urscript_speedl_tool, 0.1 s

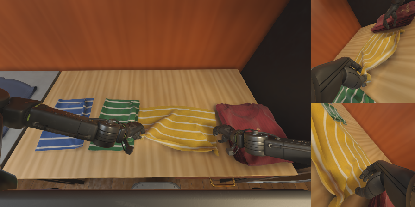R 307 624 238, 1 100 0, -30 0 95, 23, tips 13 22 105, 18 57 105, 4 58 105, -11 58 102, -24 59 92. L -73 560 212, 9 99 -11, -57 -4 -82, 0, tips 15 -44 101, 18 -48 106, 4 -32 102, -11 -39 102, -23 -39 91. Base. Head 0 54. Camera 1478, 0 81 58, 100 0 0

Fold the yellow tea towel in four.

speedl(in_tool([0.003, 0.007, -0.072, 0.00, 0.00, 0.00]), a=5) # right
rq_move(177) # right
set_thumb([-0.001, -0.014, 0.000]) # right
set_index([0.000, 0.000, 0.000]) # right
set_middle([0.000, 0.012, 0.000]) # right
set_ring([0.000, 0.000, 0.000]) # right
set_little([0.000, 0.014, 0.000]) # right
speedl(in_tool([0.000, 0.000, 0.000, 0.00, 0.00, 0.00]), a=5) # left
rq_move(255) # left
set_thumb([0.000, 0.000, 0.000]) # left
set_index([0.000, 0.000, 0.000]) # left
set_middle([0.000, 0.000, 0.000]) # left
set_ring([0.000, 0.000, 0.000]) # left
set_little([0.000, 0.000, 0.000]) # left
set_base([0.000, 0.000, 0.00])
set_head([0.00, 0.00])
